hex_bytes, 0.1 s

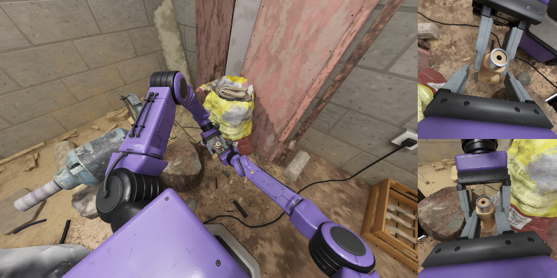R 58 607 462, -41 45 79, 81 -22 55, 33. L 49 631 480, 43 77 -48, -82 10 -57, 80. Camera 980, 0 75 66, 100 0 0

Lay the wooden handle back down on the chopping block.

800800800800800800C018007FF8007F8808802254
